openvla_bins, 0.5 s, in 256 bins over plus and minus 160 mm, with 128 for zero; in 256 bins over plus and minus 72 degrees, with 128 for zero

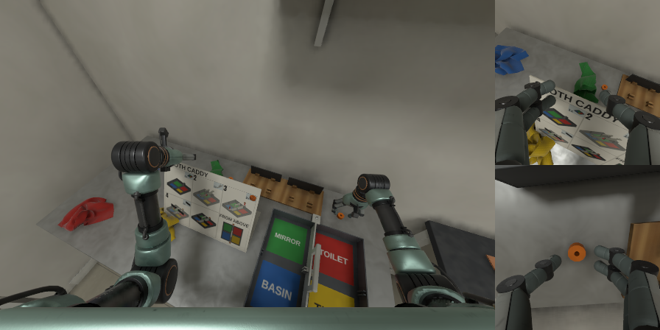R 440 219 756, 0 65 76, -92 -30 26, 44, tips 0 -31 145, 12 30 146, -12 30 147. L -238 -28 595, 0 -4 100, 100 0 0, 59, tips 0 39 146, 12 -38 147, -12 -38 147. Base. Head 0 49. Camera 1555, 0 -66 -75

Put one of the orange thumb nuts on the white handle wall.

129 139 140 127 129 129 74 128 129 128 128 127 128 128 126 128 128 128 128 128 128 128 121 128 128 128 128 128 128 128 128 128 128 128 128 128 128
